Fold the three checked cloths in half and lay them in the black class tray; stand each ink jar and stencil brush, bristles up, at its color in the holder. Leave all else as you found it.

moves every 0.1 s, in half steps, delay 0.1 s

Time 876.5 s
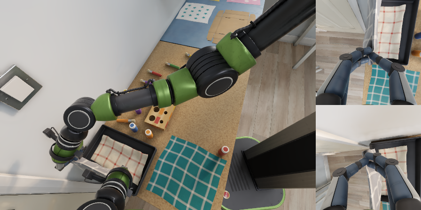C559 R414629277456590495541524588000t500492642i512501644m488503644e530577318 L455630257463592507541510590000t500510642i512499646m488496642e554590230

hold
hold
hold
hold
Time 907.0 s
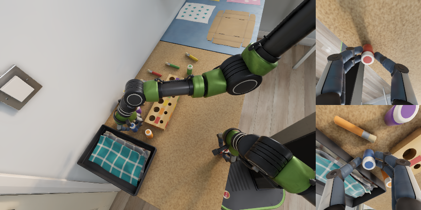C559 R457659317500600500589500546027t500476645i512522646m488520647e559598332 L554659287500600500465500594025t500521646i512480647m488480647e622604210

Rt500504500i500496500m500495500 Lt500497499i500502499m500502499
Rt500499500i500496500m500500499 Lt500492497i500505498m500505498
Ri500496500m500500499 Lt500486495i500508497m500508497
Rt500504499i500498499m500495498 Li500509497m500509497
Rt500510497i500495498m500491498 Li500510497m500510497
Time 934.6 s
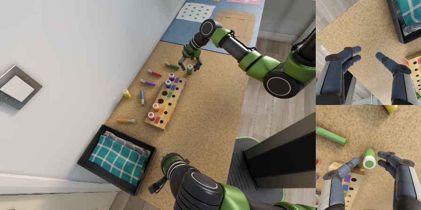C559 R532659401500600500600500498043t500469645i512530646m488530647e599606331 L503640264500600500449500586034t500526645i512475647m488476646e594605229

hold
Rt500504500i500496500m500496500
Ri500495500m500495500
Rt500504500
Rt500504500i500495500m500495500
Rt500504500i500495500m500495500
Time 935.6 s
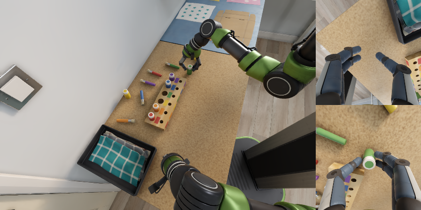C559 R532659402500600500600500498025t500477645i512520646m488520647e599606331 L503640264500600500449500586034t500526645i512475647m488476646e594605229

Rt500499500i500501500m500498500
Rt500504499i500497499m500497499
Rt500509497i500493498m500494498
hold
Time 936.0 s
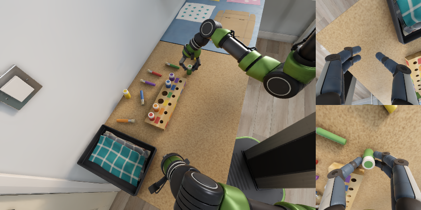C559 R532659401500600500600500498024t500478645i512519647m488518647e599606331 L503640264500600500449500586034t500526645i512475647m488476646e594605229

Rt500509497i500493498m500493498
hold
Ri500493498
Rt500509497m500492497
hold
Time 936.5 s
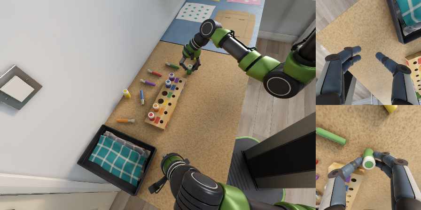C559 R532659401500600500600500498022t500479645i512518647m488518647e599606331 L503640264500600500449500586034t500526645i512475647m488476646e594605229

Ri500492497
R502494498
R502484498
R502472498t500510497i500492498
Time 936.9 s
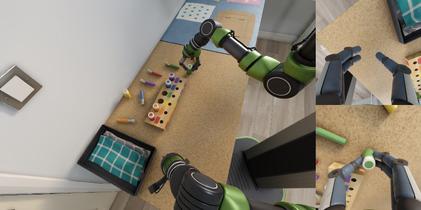C559 R532659401500600500600500498021t500479645i512518646m488518646e599606331 L503640264500600500449500586034t500526645i512475647m488476646e594605229

R501458496
R499450494
R497450490m500492497
R489456479i500491497m500491497
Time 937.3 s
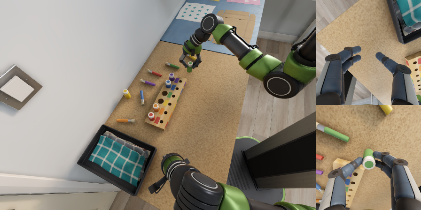C559 R532651401500600500600500498021t500480645i512518647m488518646e599606331 L503640264500600500449500586034t500526645i512475647m488476646e594605229

R477464463500500498500t500511497
R464470444
R450474428t500511496
R443478419500500498500i500490497
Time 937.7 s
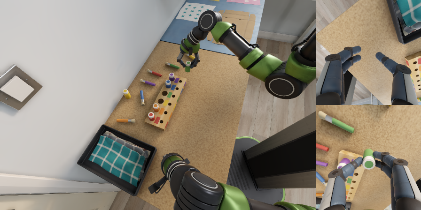C559 R526646392501600500600499498021t500480645i512518647m488518646e601606330 L503640264500600500449500586034t500526645i512475647m488476646e594605229

R438484416t500512496m500490497
R438490418
R439494421
R439496425
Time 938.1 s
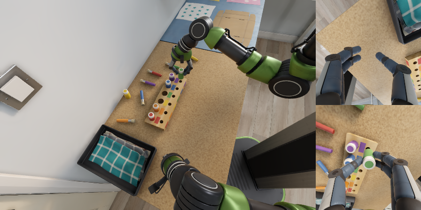C559 R515644378502600500600498498021t500480645i512518647m488518647e602606331 L503640264500600500449500586034t500526645i512475647m488476646e594605229

R437498426
R438500430
R439502438
R447502453
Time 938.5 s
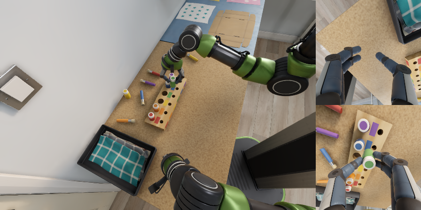C559 R505644368502600500600498498021t500480645i512518647m488518647e600606333 L503640264500600500449500586034t500526645i512475647m488476646e594605229

R458504471
R470510486 L502498500
R479520497
R484526500
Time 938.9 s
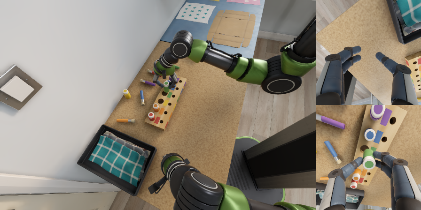C559 R498645363502600500600498498021t500480645i512518647m488518647e595606335 L503640264500600500449500586034t500526645i512475647m488476646e594605229

R488528502
R492524501
R494520503
R498512502
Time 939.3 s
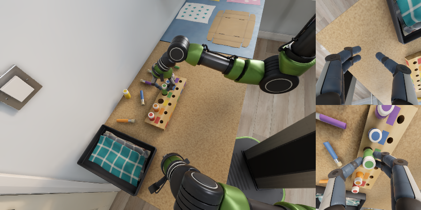C559 R495651363502600500600498498021t500480645i512518647m488518647e593606336 L503640264500600500449500586034t500526645i512475647m488476646e594605229

hold
R502500500
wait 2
R502502498
R504504497
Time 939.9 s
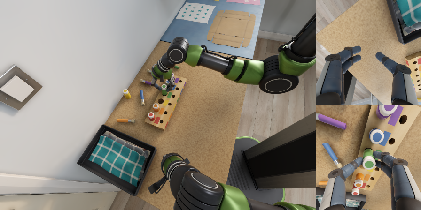C559 R495652363502600500600498498021t500480645i512518647m488518647e593606336 L503640264500600500449500586034t500526645i512475647m488476646e594605229

R504504497
R504504499
R502502500
R502504500
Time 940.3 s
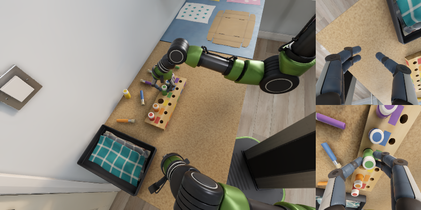C559 R495653363502600500600498498021t500480645i512518647m488518647e594606336 L503640264500600500449500586034t500526645i512475647m488476646e594605229

hold
R502504500
hold
hold
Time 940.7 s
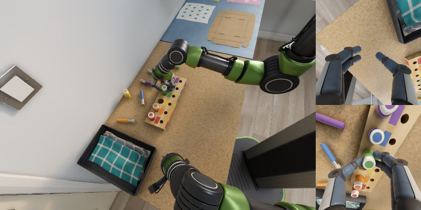C559 R495654363502600500600498498021t500480645i512518647m488518647e594606336 L503640264500600500449500586034t500526645i512475647m488476646e594605229

hold
R502502500
R502504498
R502508498
R502510498
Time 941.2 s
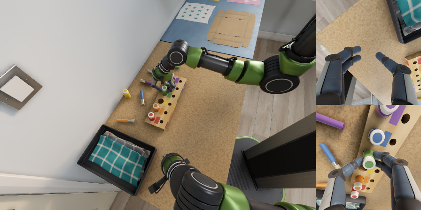C559 R495654363502600500600498498021t500480645i512518647m488518647e594606336 L503640264500600500449500586034t500526645i512475647m488476646e594605229

R502512500
R502512500
R502508500
R502506500
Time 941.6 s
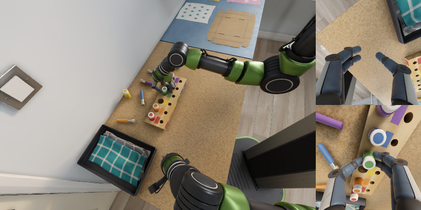C559 R495657363502600500600498498021t500480645i512518647m488518647e594606336 L503640264500600500449500586034t500526645i512475647m488476646e594605229

R502504500
hold
hold
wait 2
R502500500
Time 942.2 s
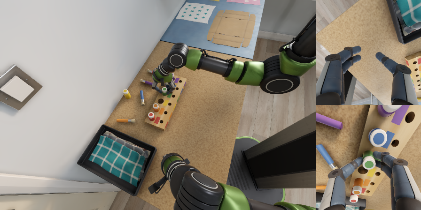C559 R495657363502600500600498498021t500480645i512518647m488518647e594606336 L503640264500600500449500586034t500526645i512475647m488476646e594605229

R502502500
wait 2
Rt500508497i500492497m500492497
Rt500503499i500497499m500497499
Rt500499500i500501500m500501500
Rt500498500i500502500m500502500
Rt500497500i500504500m500504500
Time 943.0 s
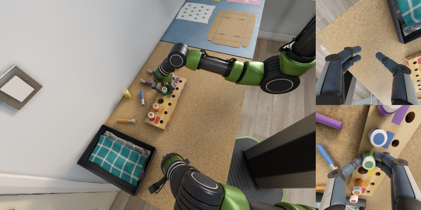C559 R495657363502600500600498498023t500478645i512519647m488519647e594606336 L503640264500600500449500586034t500526645i512475647m488476646e594605229

Rt500496500i500504500m500504500
hold
Rt500499500i500503500m500504500
hold
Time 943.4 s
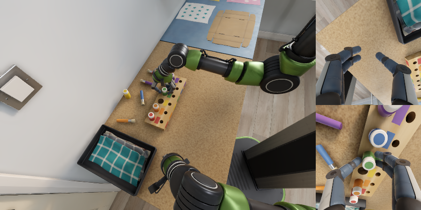C559 R495658363502600500600498498031t500475645i512523647m488522647e594606336 L503640264500600500449500586034t500526645i512475647m488476646e594605229

Rt500500501
R500498500i500501500
Rt500499500
R502496500
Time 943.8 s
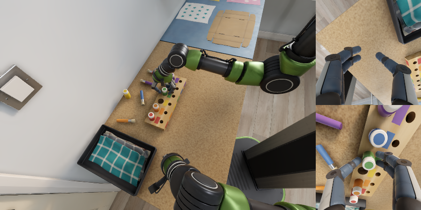C559 R495658363502600500600498498033t500474646i512525647m488525647e594606336 L503640264500600500449500586034t500526645i512475647m488476646e594605229

R502488500
R502478500
R502466500
R500454500500498500500
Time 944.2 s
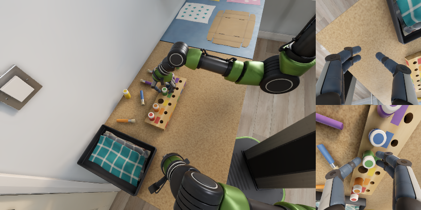C559 R495655363502600500600498498034t500474645i512525647m488525647e594606336 L503640264500600500449500586034t500526645i512475647m488476646e594605229

R499446508500492502500
R492442517501484504500
R488456530501476504500
R485474540500468502500
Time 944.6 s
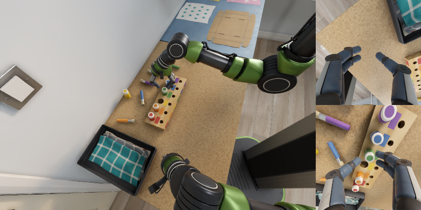C559 R494647365500600500600500504034t500474645i512525647m488525647e592606336 L503640264500600500449500586034t500526645i512475647m488476646e594605229

R483490553500464500500
R482498561500460500500
R479502567500456500500
R480504573500454500500
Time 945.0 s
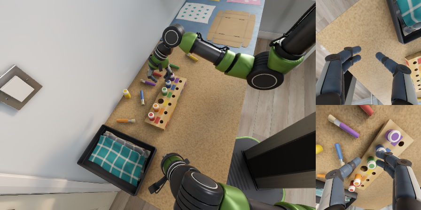C559 R491645376500600500596500529034t500474645i512525647m488525647e583605342 L503640264500600500449500586034t500526645i512475647m488476646e594605229

R480504575500452500500
R480506577500452502500
R480506575500452502500
R479508571500454500500
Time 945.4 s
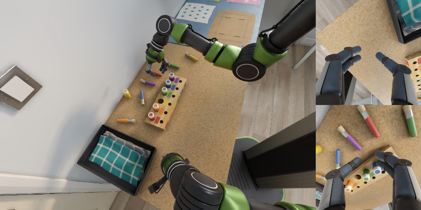C559 R487647388500600500585500552034t500474645i512525647m488525647e575603349 L503640264500600500449500586034t500526645i512475647m488476646e594605229

R480510563500456500500
R481514555500458500500
R484524545502462500500
R487534538502466502500
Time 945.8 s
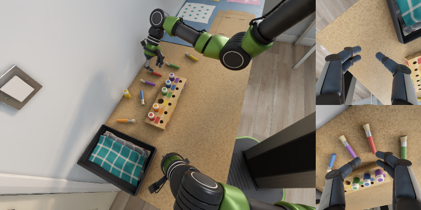C559 R484649399500600500569500573034t500474645i512525647m488525647e565598358 L503640264500600500449500586034t500526645i512475647m488476646e594605229

R490540528500470502500
R491540521500476500500
R494532515500482500500
R497524508502488500500
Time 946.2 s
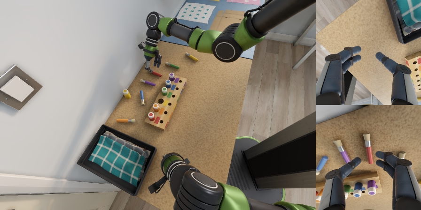C559 R481656404500600500555500583034t500474645i512525647m488525647e559594364 L503640264500600500449500586034t500526645i512475647m488476646e594605229

R501514504500492500500
hold
hold
hold
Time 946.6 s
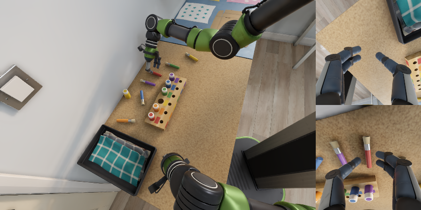C559 R481659405500600500551500586034t500474645i512525647m488525647e557592367 L503640264500600500449500586034t500526645i512475647m488476646e594605228

hold
hold
hold
R500496498
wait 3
R502506498
R502516498502500502500
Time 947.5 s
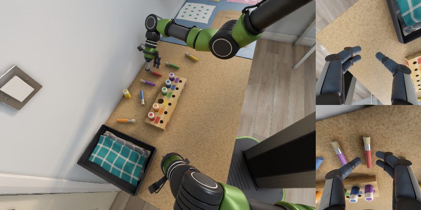C559 R481659405500600500551500586034t500474645i512525647m488525647e557592367 L503640264500600500449500586034t500526645i512475647m488476646e594605229

R500526500
R500528500
R500526500
R500522498500502500500
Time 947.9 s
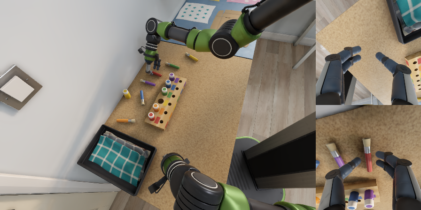C559 R480663405500600500551500586034t500474645i512525647m488525647e556591367 L503640264500600500449500586034t500526645i512475647m488476646e594605229

R502516498
R502508498
hold
R502500500
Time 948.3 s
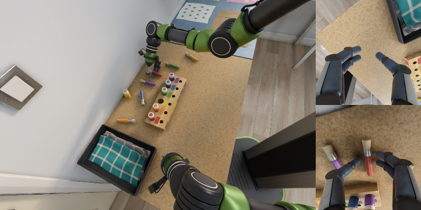C559 R480666405500600500552500585034t500474645i512525647m488525647e556591367 L503640264500600500449500586034t500526645i512475647m488476646e594605229

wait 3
Rt500504500i500495500m500495500
hold
hold
Rt500504500i500495500m500495500
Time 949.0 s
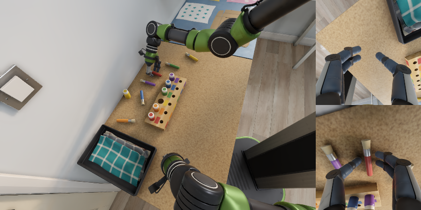C559 R480666405500600500552500585028t500477645i512522647m488523647e555591368 L503640264500600500449500586034t500526645i512475647m488476646e594605229

Rt500504500i500495500m500495500
Rt500504500i500495500
Rt500504500i500495500m500494500
Rt500504500i500495500
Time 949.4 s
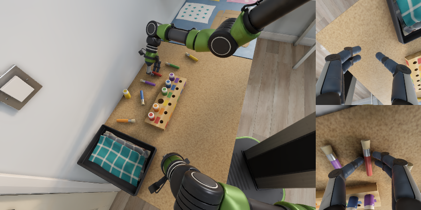C559 R480666405500600501552500585022t500480645i512517647m488521647e555590368 L503640264500600500449500586034t500526645i512475647m488476646e594605229

Rt500504500i500495500m500494499
Rt500504500i500495500m500493499
Rt500499500i500500499m500493499
Rm500495500
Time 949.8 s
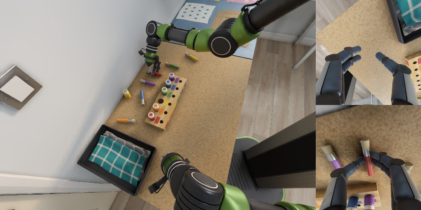C559 R480666405500600501552500585015t500484645i512514647m488518647e555590368 L503640264500600500449500586034t500526645i512475647m488476646e594605229

Ri500500499m500498500
Rt500505499i500495499m500498499
Rt500511497i500491498m500494498
Rt500515495i500489497m500491497
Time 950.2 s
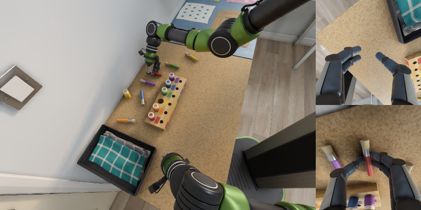C559 R480666405500600500552500585014t500483645i512514646m488515647e555591368 L503640264500600500449500586034t500526645i512475647m488476646e594605229

Rt500513495i500489496m500491496
hold
hold
R504484497
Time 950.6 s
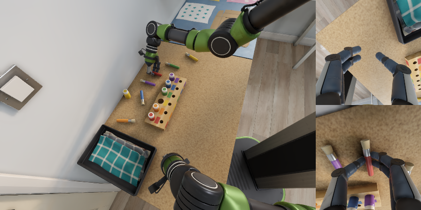C559 R480666405500600500552500585011t500486645i512513646m488514646e555591368 L503640264500600500449500586034t500526645i512475647m488476646e594605229

R507466495
R511436492500500502500
R513418488503498506500
R507408477504492518500
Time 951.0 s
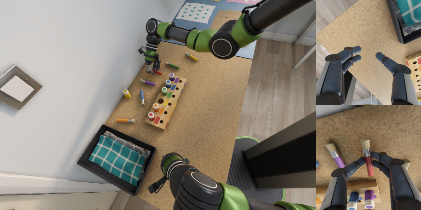C559 R481660405499600500552500585011t500486645i512513646m488514646e559593365 L503640264500600500449500586034t500526645i512475647m488476646e594605229

R501412464506484529500
R495422450505478536500
R494434440503476538500
R495442432499474538500
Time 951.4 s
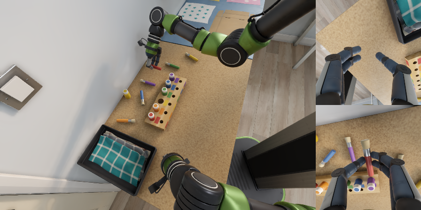C559 R480645398482598503543505590011t500486645i512513646m488514646e567598358 L503640264500600500449500586034t500526645i512475647m488476646e594605229

R498450426497474539500
R503456419495472539500
R509462414493472539500
R516472407493472537500
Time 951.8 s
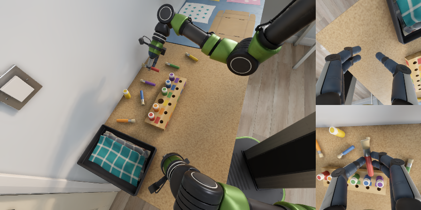C559 R479638388463593498529513595011t500486645i512513646m488514646e573602353 L503640264500600500449500586034t500526645i512475647m488476646e594605229

R523482402491472538500t500511495i500488495m500491497
R528496395491472538500
R530504393491474540500
R528508395493480541500
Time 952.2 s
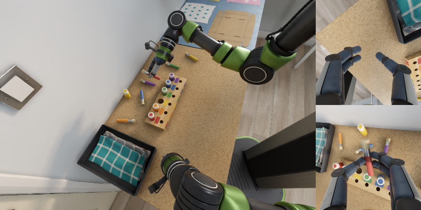C559 R482634371444582486509522597011t500486645i512513646m488514646e583605345 L503640264500600500449500586034t500526645i512475647m488476646e594605229

R525508402496486545500
R520504410498492547500
R517498419500496546500
R512490428502498546500
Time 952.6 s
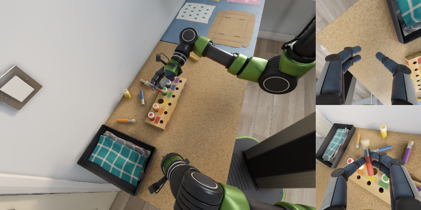C559 R486635352425562478492524597011t500486645i512513646m488514646e600606332 L503640264500600500449500586034t500526645i512475647m488476646e594605229

R510484436504498548500
R506478443504500548500
R503476445502502548500
R502482443502504548500
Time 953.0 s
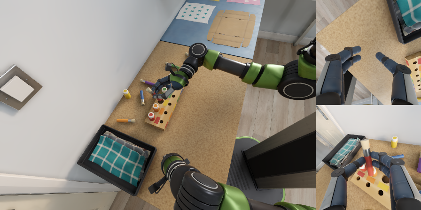C559 R487632341411540479485519597011t500486645i512513646m488514646e610605327 L503640264500600500449500586034t500526645i512475647m488476646e594605229

R506492441504506546500
R516512439506510544500
R526532442508512541500
R539558446509514533500
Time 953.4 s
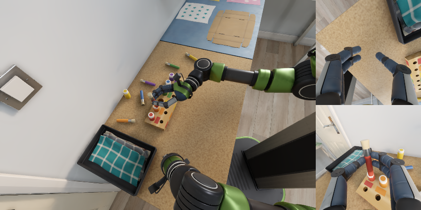C559 R487631330402515484485512598011t500486645i512513646m488514646e618603327 L503640264500600500449500586034t500526645i512475647m488476646e594605229

R544578456509512525500
R536582467508508513500
R521576479505504507500
R503558490
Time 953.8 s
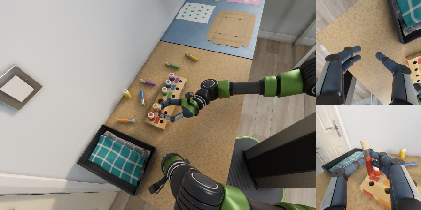C559 R494643323400502490491506599011t500486645i512513646m488514646e621603330 L503640264500600500449500586034t500526645i512475647m488476646e594605229

R491542495
R492522499
hold
hold
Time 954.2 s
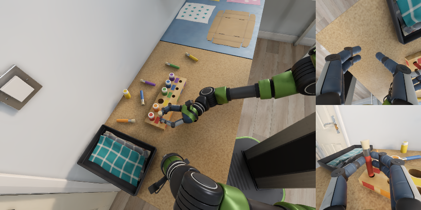C559 R493650322400501491491505599011t500486645i512513646m488514646e617604331 L503640264500600500449500586034t500526645i512475647m488476646e594605229

hold
Rt500510496i500487495
hold
hold
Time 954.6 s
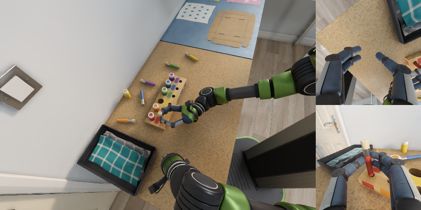C559 R493650323400501491491505599011t500485645i512512646m488514646e617604331 L503640264500600500449500586034t500526645i512475647m488476646e594605229

hold
R500500500
hold
hold
hold
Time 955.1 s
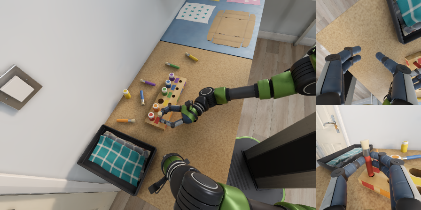C559 R492651323400501491491505599011t500485645i512512646m488514646e617604331 L503640264500600500449500586034t500526645i512475647m488476646e594605229

R502500502
hold
R502502502
hold
R502504500
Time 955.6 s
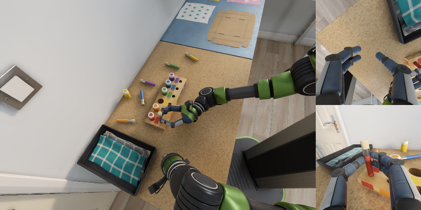C559 R493651323400501491491505599011t500485645i512512646m488514646e617604331 L503640264500600500449500586034t500526645i512475647m488476646e594605229

hold
R502502500
hold
hold
hold
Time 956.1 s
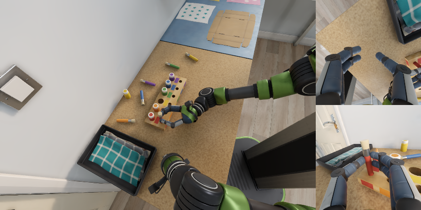C559 R493652323400501491491505599011t500485645i512512646m488514646e617604331 L503640264500600500449500586034t500526645i512475647m488476646e594605229

R502502500
R502506500
R502510500
R502512500
R502512500
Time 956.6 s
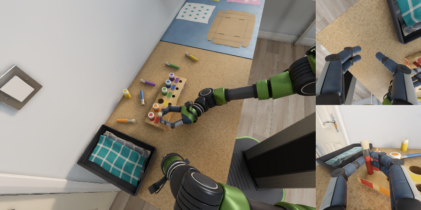C559 R493653323400501491491505599011t500485645i512512646m488514646e616604331 L503640264500600500449500586034t500526645i512475647m488476646e594605229

R502510500
R502508500
hold
R502502500
